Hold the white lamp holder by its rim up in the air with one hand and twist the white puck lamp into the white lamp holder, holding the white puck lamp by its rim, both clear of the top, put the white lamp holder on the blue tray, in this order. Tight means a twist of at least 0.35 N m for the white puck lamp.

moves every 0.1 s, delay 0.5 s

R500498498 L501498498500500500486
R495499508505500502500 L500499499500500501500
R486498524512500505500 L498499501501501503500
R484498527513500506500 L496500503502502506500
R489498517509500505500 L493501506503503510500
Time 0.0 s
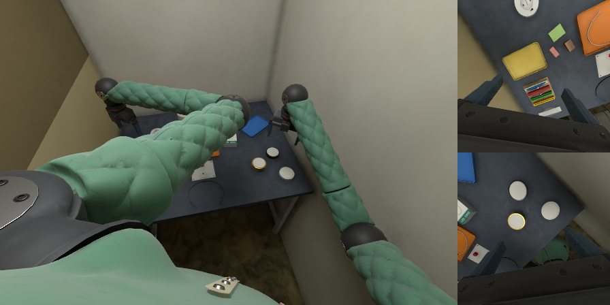C550 R558659400500600500590500456110e596650288 L385663417500600500590500456110e502600371

R493498510507500504500 L491502509504505514500
R493498510507500504500 L489502511505506518500
R492498511507500504500 L488504512505506522500
R491498512507500505500 L486503513506506525500
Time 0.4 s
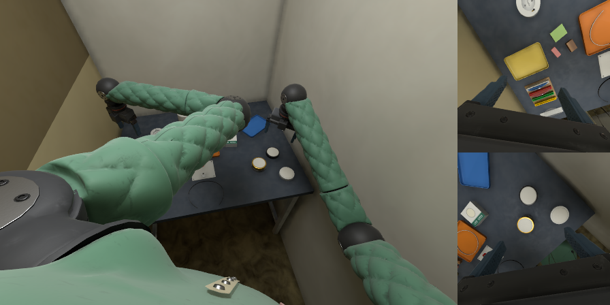C550 R554659408495599512590510457110e594651289 L384664418496600501589505455096e503602370

R492497512506500505500 L487502513506506526500
R492497510506501504500 L487500513506505528500
R493498508505501504500 L489499512505505528500
R494498508505500504500 L492498510504505528500
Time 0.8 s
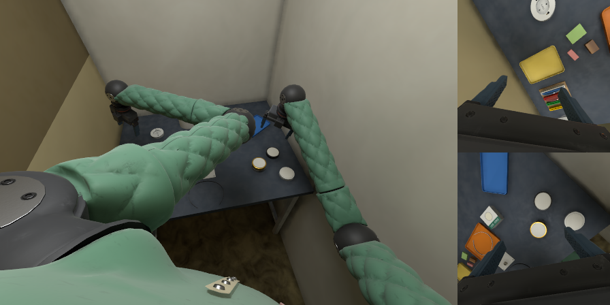C550 R550659413489597522589520458110e591652288 L379666423470595508581530449096e508612362

R495498507505500504500 L493495508504504527500
R495498506504500503500 L495495507503504525500
R496498504503500503500 L497495505502504521500
L499495503502503517500
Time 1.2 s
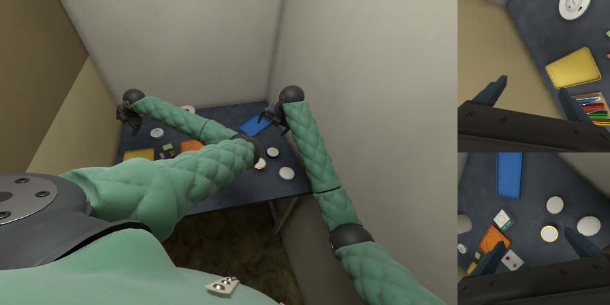C550 R547659418482594530587529460110e588653288 L374667429438576518559561447096e512629348

R500498498 L499496501501501512500
R501498496499501500500 L500497501501501507500
R502498496 L500497500501501504500
hold
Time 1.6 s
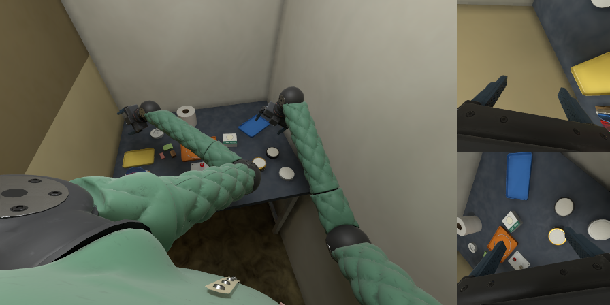C550 R544659422478591535585535462110e586654288 L371665433416549525530579447096e511643335

L500497498
hold
hold
hold
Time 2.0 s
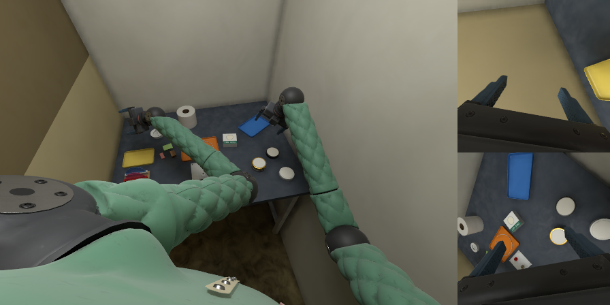C550 R545659421478591534585536461110e586655288 L371665434411538527519583448096e509648330

hold
R501497497 L500496497
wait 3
L500497498
R500498499 L499496499499500501500
